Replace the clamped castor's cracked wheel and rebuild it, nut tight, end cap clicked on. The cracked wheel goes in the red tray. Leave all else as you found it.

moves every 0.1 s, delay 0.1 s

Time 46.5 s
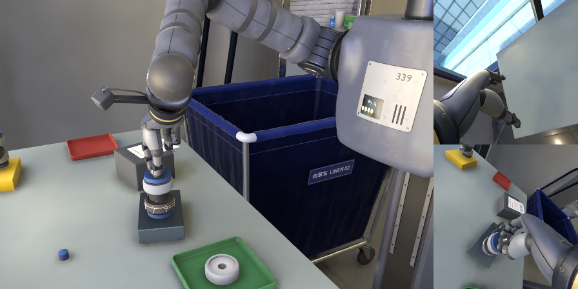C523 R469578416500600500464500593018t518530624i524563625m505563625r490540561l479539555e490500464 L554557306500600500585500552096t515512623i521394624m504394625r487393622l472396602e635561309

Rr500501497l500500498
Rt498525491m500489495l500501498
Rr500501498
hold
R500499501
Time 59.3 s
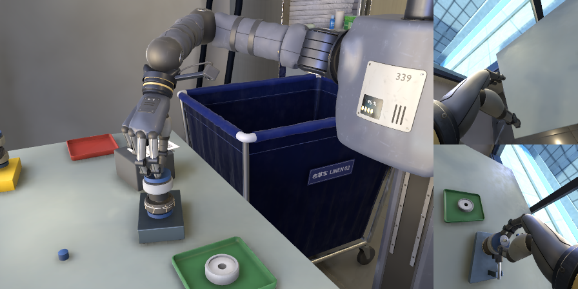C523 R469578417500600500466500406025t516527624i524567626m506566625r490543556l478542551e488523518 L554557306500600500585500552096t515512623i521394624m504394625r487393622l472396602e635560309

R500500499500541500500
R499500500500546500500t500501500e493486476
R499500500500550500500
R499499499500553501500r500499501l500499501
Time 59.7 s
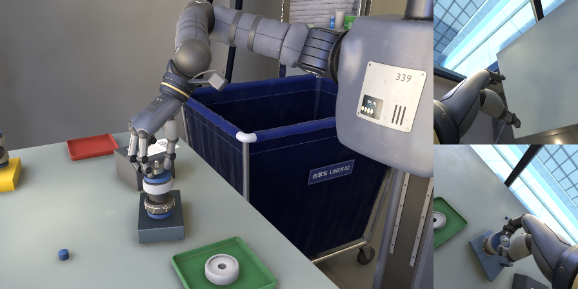C523 R469578417501600500417500444025t516527624i524568626m506566625r490543556l478542551e487518513 L554557306500600500585500552096t515512623i521394624m504394625r487393622l472396602e635561309

R500500499500554501500e490487448
R500500500501555500500
R499500500501556500500e495494446
R500500500501555499500e499494448
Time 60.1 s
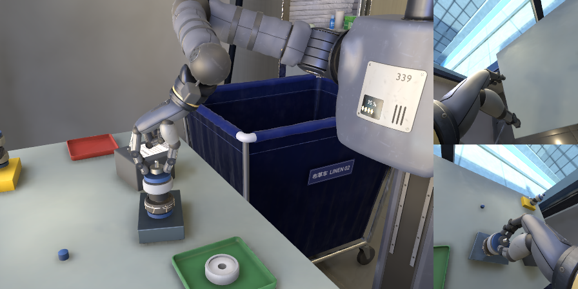C523 R469578416500600499404500530026t516526624i524568626m506566625r490542557l478541552e483513488 L554557306500600500585500552096t515512623i521394624m504394625r487393622l472396602e635561309

R501500500501555499500e506483450
R500500500501555499500e511477453
R500499500501555500500e512482459
R500499500500555500500e510491467
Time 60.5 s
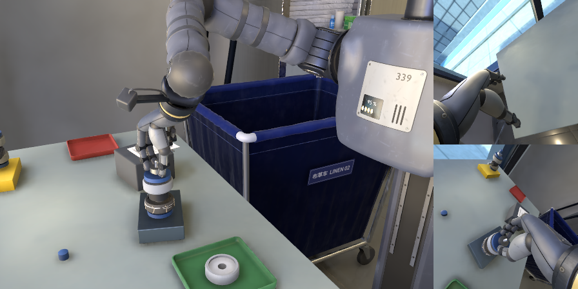C523 R469578416500600500446500584025t516527624i524568626m506566625r490542557l478541552e485507473 L554557306500600500585500552096t515512623i521394624m504394625r487393622l472396602e635560309

R500500500500552500500e508495474
R500500500500534500500
R500500500500513500500e502499494
R501500501
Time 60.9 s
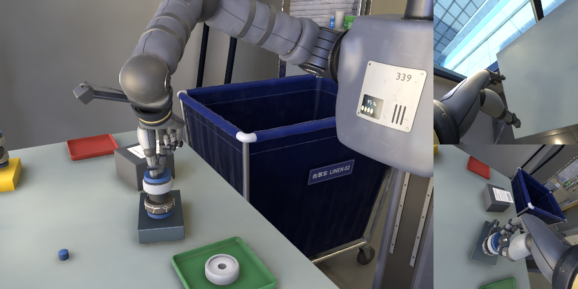C523 R469578416500600500504500600025t516527624i524568626m506567625r490542557l478541552e489504461 L554557306500600500585500552096t515512623i521394624m504394625r487393622l472396602e635560309

R501499501500500500500
Rr500500501l501500501
Rt499502501i499496500m501498501r500498509l501498508
Rt499503501i499494500m501496501
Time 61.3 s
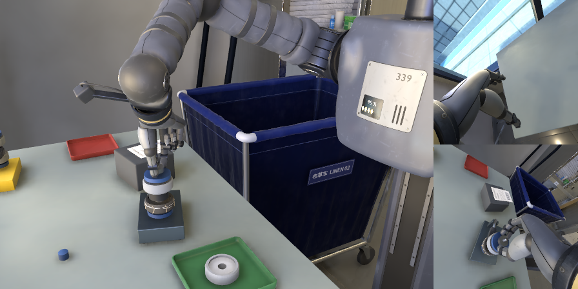C523 R469578416500600500505500600025t516527624i524568626m506566625r490542558l478540553e489504461 L554557306500600500585500552096t515512623i521394624m504394625r487393622l472396602e635561309

R500500500500499500500t499504500i499494500m500495500
R500500500500497500500t499499500m500500499
R500501500500495500500t500508498i500497499m500496498l500501499
R500501499500488500500t501514496i499494498m500494497r500500497l501500498
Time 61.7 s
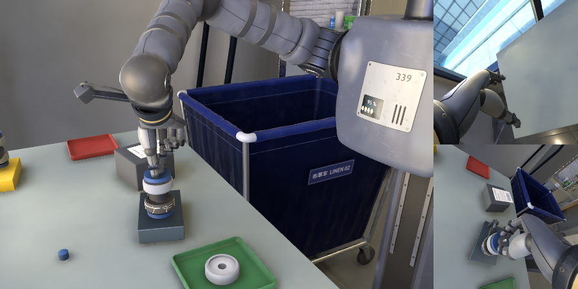C523 R469578417500600500501500600021t515527625i524563626m506565625r490540566l479539560e489504462 L554557306500600500585500552096t515512623i521394624m504394625r487393622l472396602e635561309

R500500499500480500500t501520494i499492497m499491497l501500497
R500500500500466500500t501518495r500500497l501500497e503488511
R500500501500455500500i499491497r500500497
R500499501500449500500r500500497l501500497
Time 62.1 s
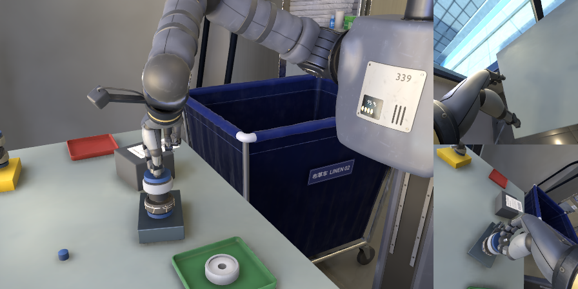C523 R469578416500600500464500593019t516530624i524563625m505564625r490540562l479539556e489501464 L554557306500600500585500552096t515512623i521394624m504394625r487393622l472396602e635561309

R500500501500448499500r500500497e500489532
R500500501500448499500e497496539
R500500501500448500500t500517494r500501497l500501498e494507547
R500500501500448500500
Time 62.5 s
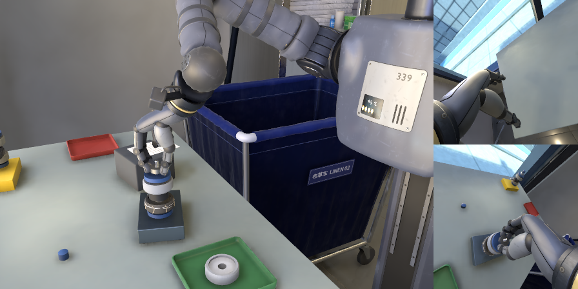C523 R469578416500600500409500542019t516529624i524562625m505564625r490540559l480539554e489497477 L554557306500600500585500552096t515512623i521394624m504394625r487393622l472396602e635560309

R500500501500448500500
R500500500499448500500t499517495r499501499l500501499e500521556
R500500500499448500500
R499500501500451499500
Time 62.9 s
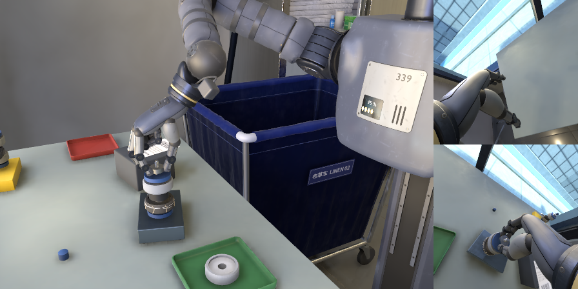C523 R469578416500600500409500458019t516529624i524562625m505564625r490541557l479541552e488506504 L554557306500600500585500552096t515512623i521394624m504394625r487393622l472396602e635561309

R499500501500454500500i498493498m501492497r500501499l500501499
R499500500500457500500
R499500500499461499500
R499500500499463499500r500502499
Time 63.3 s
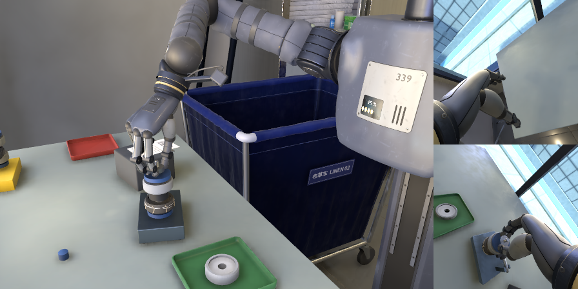C523 R469578416500600501446500416019t515529624i524562625m506564625r490542556l478542551e490511514 L554557306500600500585500552096t515512623i521394624m504394625r487393622l472396602e635561309

R499500500500463500500e496525507
R499500499500463500500e492535501
R499500499500462500500e490537494
R499500500500457500500e488536484
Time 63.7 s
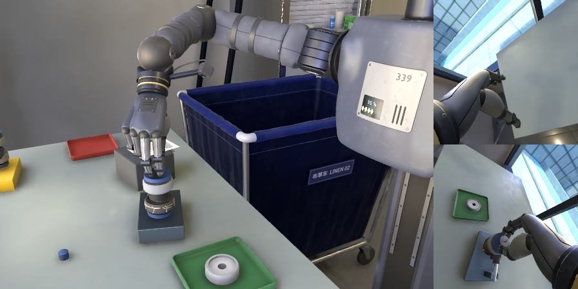C523 R469578417500600500496500400019t516529624i524562625m507563625r490543556l478542551e488521517 L554557306500600500585500552096t515512623i521394624m504394625r487393622l472396602e635561309

R499500499500451499500
R499500499500448499500
R499500499500447500500
R499500499501446500500e488504450
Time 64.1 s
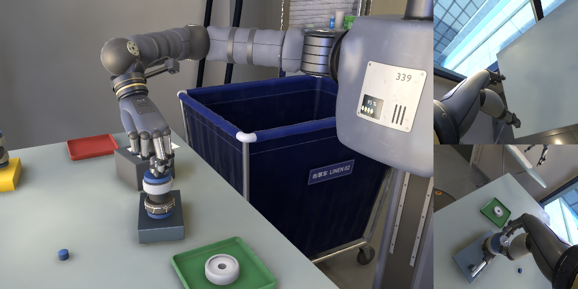C523 R469578417500600499569500428019t516529624i524562625m507563625r490543556l478542551e482533503 L554557306500600500585500552096t515512623i521394624m504394625r487393622l472396602e635561309

R500500498501447500500e491496448
R500500498501464499500
R500500498501485500500
R500500499501496500500
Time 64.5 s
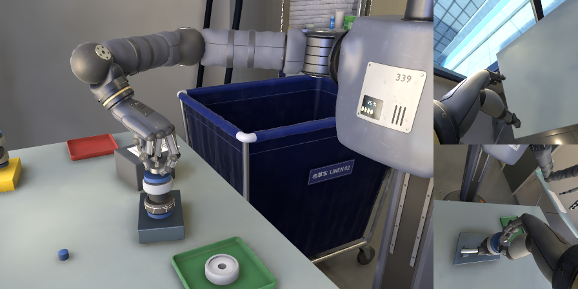C523 R469578417501600499596499470019t517529624i524563625m507563625r490543556l478542551e480532490 L554557306500600500585500552096t515512623i521394624m504394625r487393622l472396602e635561309

Rt497518494i499492497m499493497
hold
Rt497515496i499493498m500494498
R501500499501503500500t499506498i499497499m500497499
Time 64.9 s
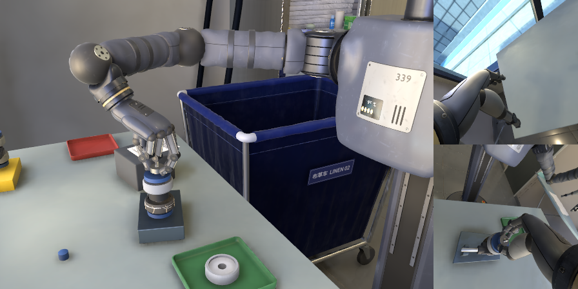C523 R469578417500600499596499472019t517530624i524563625m506564625r490543556l478542551e480532489 L554557306500600500585500552096t515512623i521394624m504394625r487393622l472396602e635561309

R501500498501508500500t500499500i499500500m501500500
R500500498501524501500t500498500i500502500m500502500e503497522
R500500499501542501500t500497500i500503500m500503500
R500500501500552500500i500502500m500503500e510496548
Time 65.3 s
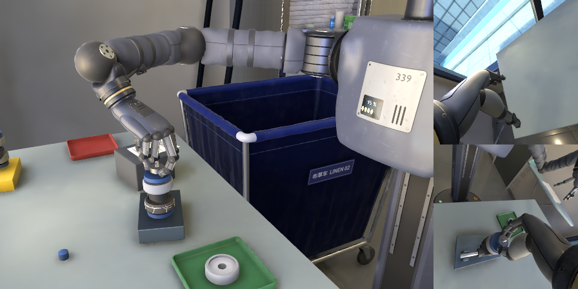C523 R469578416499600500586501449024t517527625i524565626m507565625r490543556l478542551e480532493 L554557306500600500585500552096t515512623i521394624m504394625r487393622l472396602e635561309

R501500502500554500500
R501500501500552500500
R501500499499548500500t500501500i500501500r500499502l500499501e513484530
R501500499499545500500t499501500r500498506l501498505
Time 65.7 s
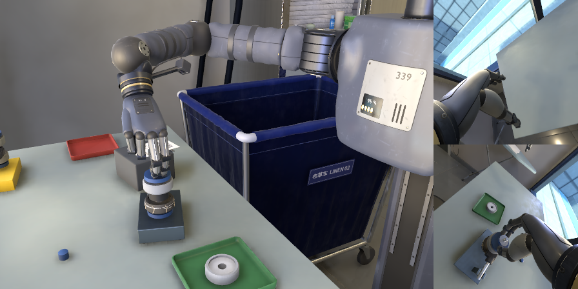C523 R469578417500600501527501404027t517525624i524566625m507567625r490543556l478542551e485530511 L554557306500600500585500552096t515512623i521394624m504394625r487393622l472396602e635560309

R501499500499542500500r500498504l500499504
R501500500499540500500l500499503
R500500500500540500500r500500502l500500502e502486499
R500500499500540500500
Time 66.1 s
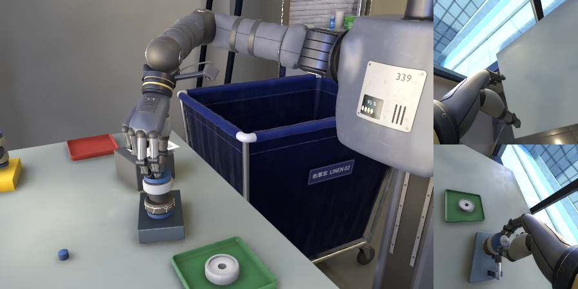C523 R469578417500600500460500408027t516526625i524567625m507568625r490541561l478540556e489522518 L554557306500600500585500552096t515512623i521394624m504394625r487393622l472396602e635560309

R500499499500541500500r500500502l500500502e496487486
R499500500500545500500t499500500r500500502
R499499500500550500500l500500502e490486466
R500500499500553500500r500500502
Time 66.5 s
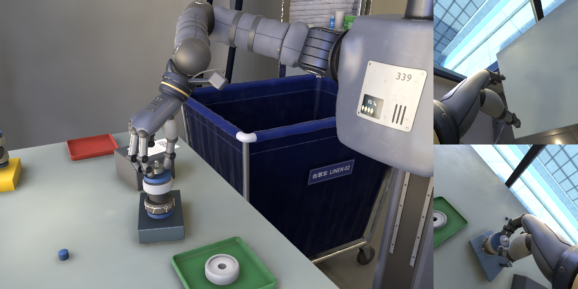C523 R469578417501600500413500451027t515526624i524567625m507568625r490541563l478540558e486517509 L554557306500600500585500552096t515512623i521394624m504394625r487393622l472396602e635560309

R499499499500554501500l501500501e490486450
R499500499501555500500r500500502
R500500500501555500500r500499501l501499501e495493446
R501501500501555500500r500499501e499493449
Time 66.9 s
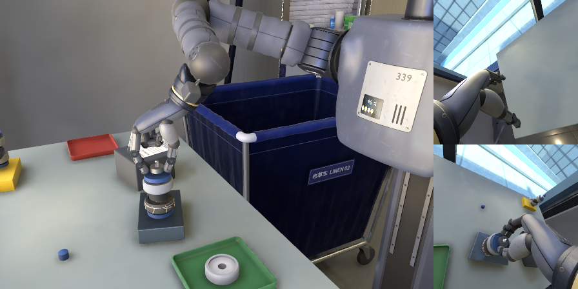C523 R469578416500600499402500518027t515525625i524567625m507568625r490541565l479540559e483513494 L554557306500600500585500552096t515512623i521394624m504394625r487393622l472396602e635560309

R501500500501555500500e506482451
R501500500500555499500e511477454
R500499500500555500500e513479459
R500499500500555500500e509491466
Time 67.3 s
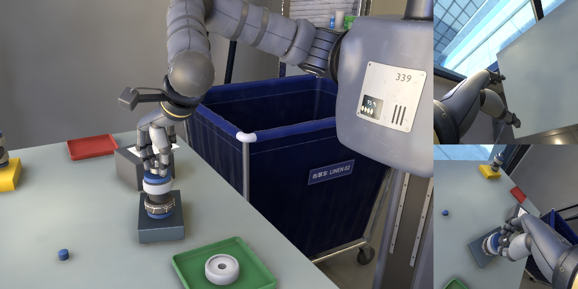C523 R469578416500600500453500588027t515525625i524567625m507568625r490540566l479539560e487505469 L554557306500600500585500552096t515512623i521394624m504394625r487393622l472396602e635561309

R500499500500553500500e507496473
R500501500500536499500e506497483
R500500500500515500500
hold
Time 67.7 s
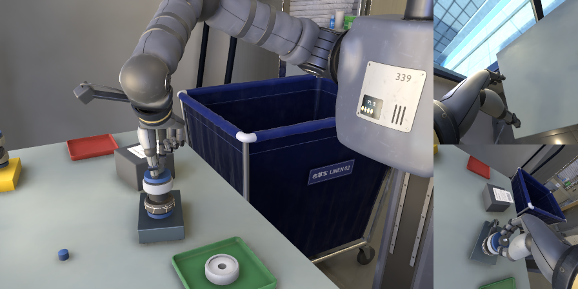C523 R469578416500600500504500600027t515525625i524567625m507568625r490540566l479539560e489504462 L554557306500600500585500552096t515512623i521394624m504394625r487393622l472396602e635560309

hold
Rt500503500i500497500m499497500
R500500500500498499500t500506500i500495500m499495500
R500500500500497499500i500495500m500495500
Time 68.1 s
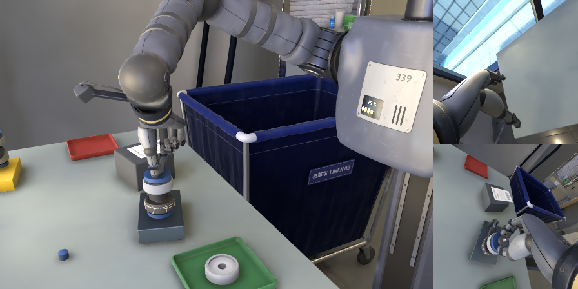C523 R469578416500600500504500600024t515527625i524566626m506566625r490540566l479539560e489504461 L554557306500600500585500552096t515512623i521394624m504394625r487393622l472396602e635561309

R500500500500494500500t500501500i499499500m500499500
R500500500500487500500t501507498i499496499m500497499r500500499l500500499
R500500500500479500500t501514496i498493498m500494497r500500497l500500497
R499500500500466500500t501518494i499490497m500492496l501500497
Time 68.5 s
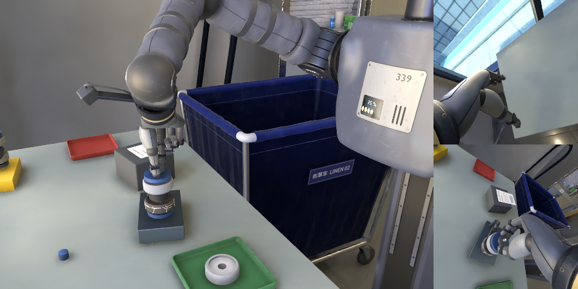C523 R469578416500600500490500600021t515529625i524565626m506564626r490540565l479539559e489503462 L554557306500600500585500552096t515512623i521394624m504394625r487393622l472396602e635561309

R499500500500454500500r500500497e502486519
R499500501500448500500t502518495i499489497m500492497r500500497l501501497
R499500501500448500500t502517495e501487532
R499500500500448500500i498490497r500500497l500500498
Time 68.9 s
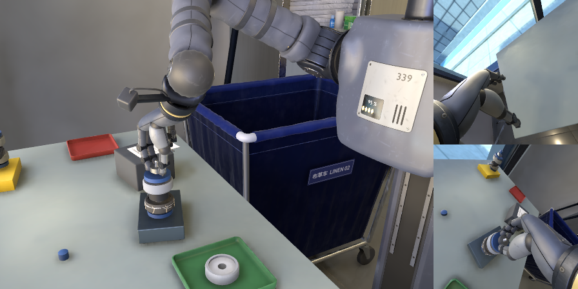C523 R469578416500600500424500565019t514529624i524563626m506563625r491540561l479540555e490497473 L554557306500600500585500552096t515512623i521394624m504394625r487393622l472396602e635560309

R500500500500448500500i498491497r500500497l500500498e494507547
R500500500499448500500
R499500500499448499500
R500500499500447500500r499501498l500501499e500522555
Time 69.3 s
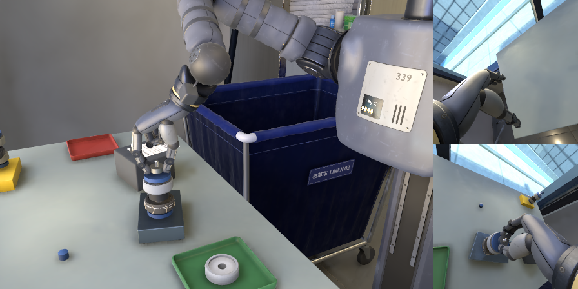C523 R469578417501600500400501494019t514529624i524564625m506563625r491540558l479540553e488501494 L554557306500600500585500552096t515512623i521394624m504394625r487393622l472396602e635560309

R500500499500448500500
R500500500500451500500
R500500500500454500500t503518494r500501499l500501499
R500500499500458500500
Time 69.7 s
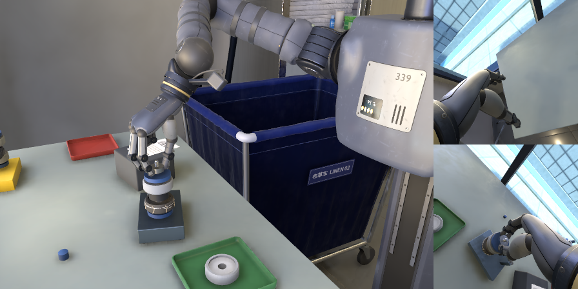C523 R469578417500600501429501429019t515529624i524564625m506563625r490541557l478541552e489510513 L554557306500600500585500552096t515512623i521394624m504394625r487393622l472396602e635561309

R500500499499461500500
R500500499499462500500r500502499
R500500499500462500500e495527505
R501500499500462500500e492536501
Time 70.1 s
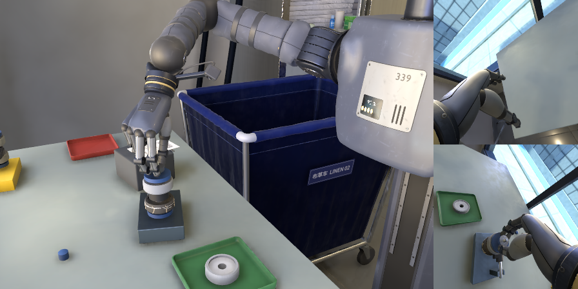C523 R469578417500600500478500403019t515529624i524563625m506562625r490543556l478541551e489518517 L554557306500600500585500552096t515512623i521394624m504394625r487393622l472396602e635561309

R501500499500460500500e490538493
R501500499500455500500e488535483
R501500499500449500500
R501500499500447500500
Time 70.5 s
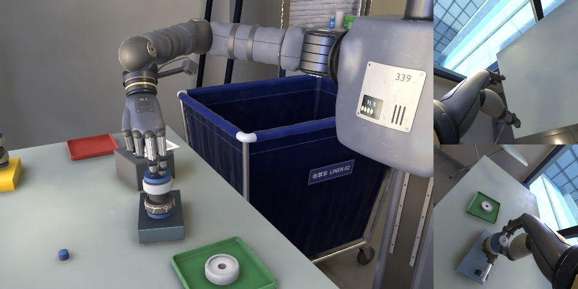C523 R469578417500600500540500409019t516529624i524564625m506562625r490543556l478541551e484531511 L554557306500600500585500552096t515512623i521394624m504394625r487393622l472396602e635560309

R501500499501446500500t500518495m500494498
R501500500501446500500e489502451
R501500500501450500500e492495452
R501500500501468500500
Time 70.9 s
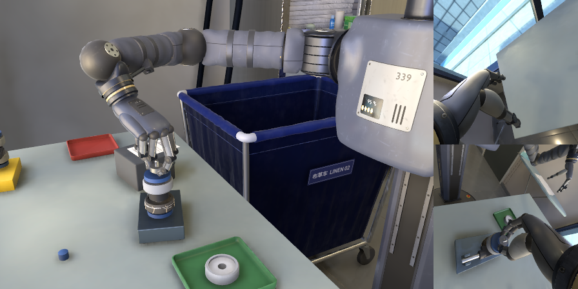C523 R469578416500600499589499454019t516529624i524564625m507562625r490543556l478541551e481533497 L554557306500600500585500552096t515512623i521394624m504394625r487393622l472396602e635560309

R501500500501487500500
hold
Rt499519494
Rt499514496i499493498m499496498
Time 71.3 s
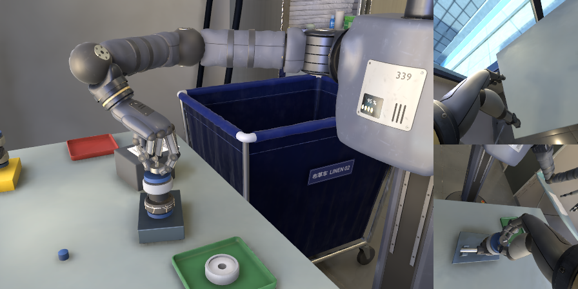C523 R469578416501600499596499472019t516529624i524564625m507562625r490543556l478541551e480532489 L554557306500600500585500552096t515512623i521394624m504394625r487393622l472396602e635560309

R500500500501504500500t500505499i500498499m500498499
R500500500501510500500t501499500i500501500m500501500
R500500500500527501500t501498500i500502500m501502500e503497525
R501500500500544501500t501497500i500503500m500503500
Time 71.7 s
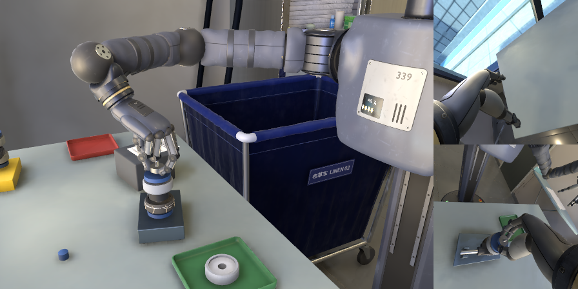C523 R469578416500600500592500461022t516527625i524565625m506563625r490543556l478541551e480533490 L554557306500600500585500552096t515512623i521394624m504394625r487393622l472396602e635560309

R501500501500553500500e511495549
R501499501500555500500
R501499501499552500500m500502500r500499501l500499501
R500499500499548500500t499501500i499500500r500499502l501498503e513486530
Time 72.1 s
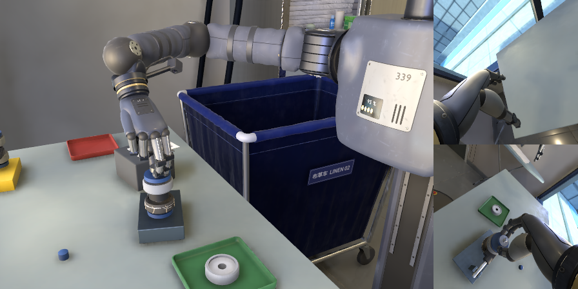C523 R469578416500600501540501408027t516525625i524568625m506566625r490543556l478541551e483530508 L554557306500600500585500552096t515512623i521394624m504394625r487393622l472396602e635560309

R500500500499544500500r500498506l501498505
R500500500500541500500
R501500500500539500500r500499504l500500503e505486506
R500499500500540500500e503481500
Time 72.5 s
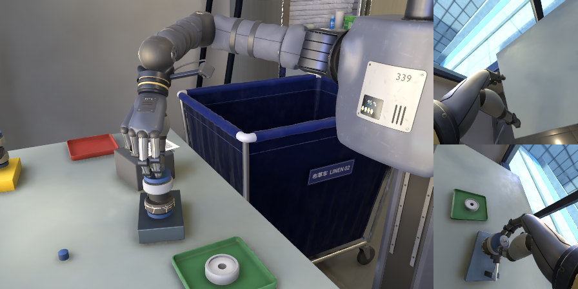C523 R469578417500600501472501404027t515526625i523568625m507568625r490541562l479539556e488523518 L554557306500600500585500552096t515512623i521394624m504394625r487393622l472396602e635561309

R500499500500541500500r500500502l500500502
R500500499500542501500r500500502
R500500499500546501500r500500502l500500502
R499500499500550500500r500500502e490485464
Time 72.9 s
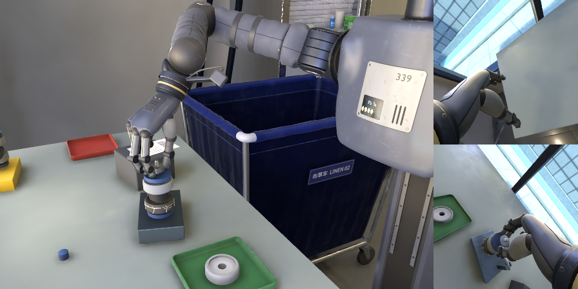C523 R469578417500600500421500438027t515526625i523568625m507568625r490541564l478539558e487518512 L554557306500600500585500552096t515512623i521394624m504394625r487393622l472396602e635561309

R499500500500553500500
R499499500500555500500r500499501
R500500500500555500500e493490446
R500500500501555500500
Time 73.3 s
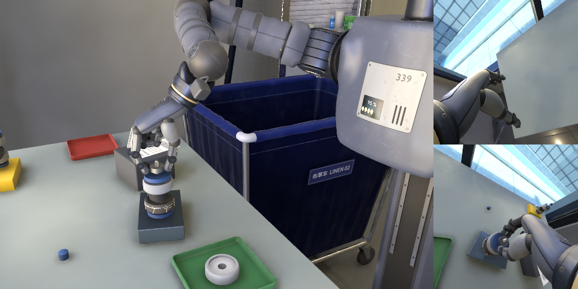C523 R469578416500600499401500512027t515526625i523568625m507568625r490540566l478539559e483513493 L554557306500600500585500552096t515512623i521394624m504394625r487393622l472396602e635561309

R500500500501555500500e500490449
R501501499501555499500e506483451
R501500500501555499500e511478454
R501499500501555500500e513481459
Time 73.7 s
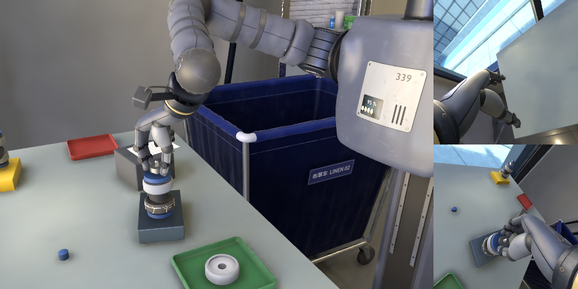C523 R469578416500600500440500580027t515526625i523568625m507568625r490540566l478539559e485507472 L554557306500600500585500552096t515512623i521394624m504394625r487393622l472396602e635560309

R500499500500555500500e509492468
R500499500500551500500e507497475
R500500501500532500500
R500500500e503497494
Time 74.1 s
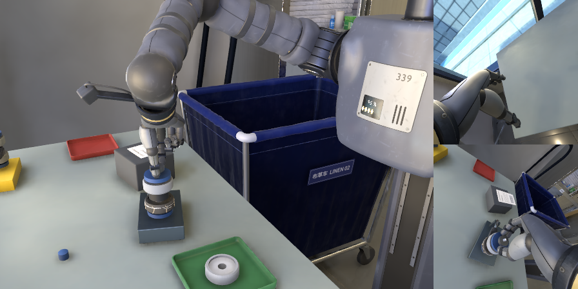C523 R469578416500600500503500600027t515526625i523568625m507568625r490540566l478539559e489504462 L554557306500600500585500552096t515512623i521394624m504394625r487393622l472396602e635561309

hold
hold
hold
hold
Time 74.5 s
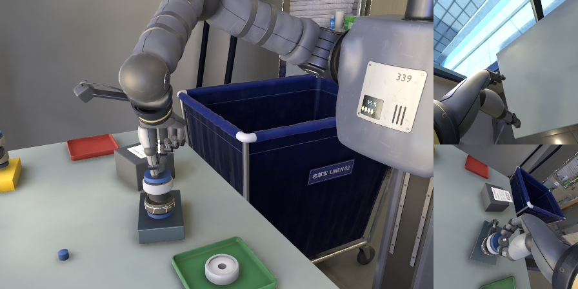C523 R469578416500600500504500600027t515526625i523568625m507568625r490540566l478539559e489503461 L554557306500600500585500552096t515512623i521394624m504394625r487393622l472396602e635561309

Rt500506500i500495500m500495500
R500500500500499500500
R500500500500497500500t500506500i500495500m500495500
R500500500500495500500t500504499i500499500m500498499
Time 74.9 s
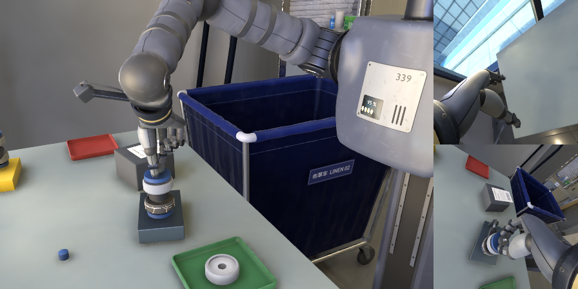C523 R469578416500600500502500600021t515528625i524564626m507565626r490540566l478539559e489503462 L554557306500600500585500552096t515512623i521394624m504394625r487393622l472396602e635561309

R500500500500488500500t501511497i499496499m499495498r500501498l501500499
R500500500500479500500t501517494i499493497m499493496r500500497l501500497
R500500501500465500500t501518494i499492497m500492497
R500500501500454500500t500518494i499491497m500490496r500500497l501500497e502486519
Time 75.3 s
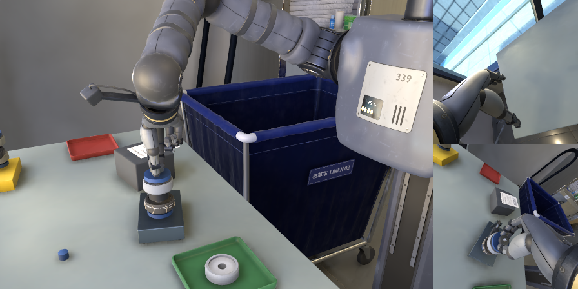C523 R469578416500600500471500596019t516530624i524563625m506565625r490540563l479539557e489501464 L554557306500600500585500552096t515512623i521394624m504394625r487393622l472396602e635561309

R500499501500449500500m500491497r500500497
R500499501500448500500l500500498
R499499501500448500500r500500497l500500498e500493538
R499500501500447500500e496505546
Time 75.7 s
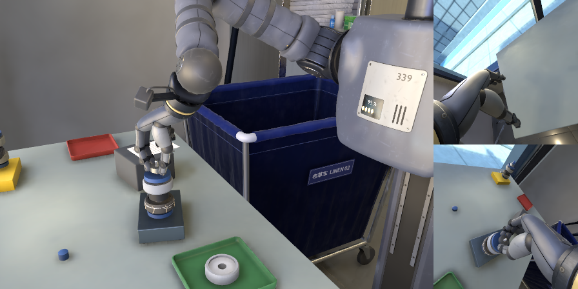C523 R469578416500600500418500557019t516530624i524563625m506564625r491540560l479539554e489497473 L554557306500600500585500552096t515512623i521394624m504394625r487393622l472396602e635560309

R500500501500447500500t499518494i499493498r499501497l500501498
R499500501500448500500
R499500500500448500500e499523555
R499500500500449499500r500501499l500501499
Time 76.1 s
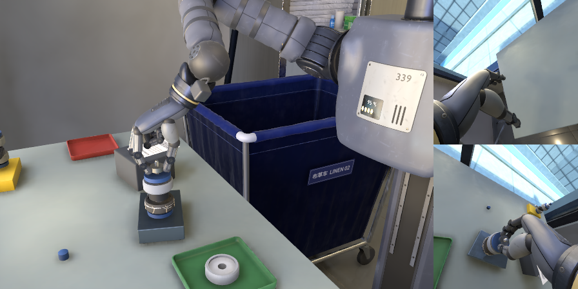C523 R469578416500600501403500474019t516530624i524563625m506564625r490541557l479540552e488503499 L554557306500600500585500552096t515512623i521394624m504394625r487393622l472396602e635561309

R499500501499451499500
R499500500499454500500
R499500500499458500500r500502499l500501499
R499500500500462499500
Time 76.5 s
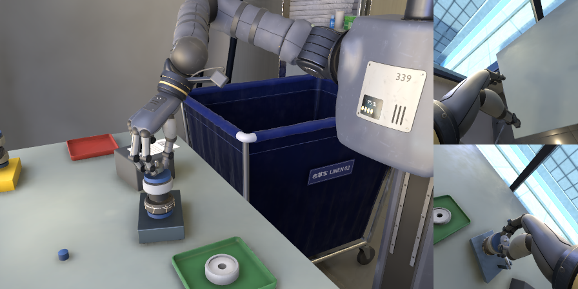C523 R469578417500600500441500419019t516530624i524563625m506564625r490542556l478542551e490511515 L554557306500600500585500552096t515512623i521394624m504394625r487393622l472396602e635561309

R499500499500464499500e499517509
R499500499499463500500e495528505
R499500499499461500500e492536501
R499500499500460499500e489538491
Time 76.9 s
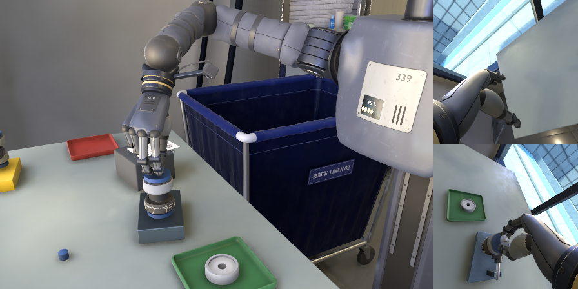C523 R469578417499600500485500401019t516530624i524562625m506564625r490543556l478542551e489518517 L554557306500600500585500552096t515512623i521394624m504394625r487393622l472396602e635561309

R499500499500455499500e487534480
R499500499500450499500
R499500499500447499500
R499500498500447499500
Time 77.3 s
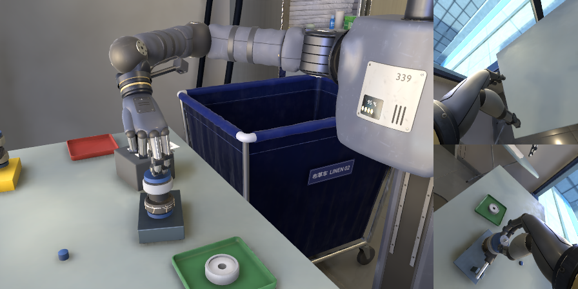C523 R469578417499600500549500413019t516530624i524563625m506564625r490543556l478542551e484531511 L554557306500600500585500552096t515512623i521394624m504394625r487393622l472396602e635561309

R500499498500447499500e489503451
R500499498501450500500e492496451
R500499498501468500500
R501499498501488499500t497518494i498492498
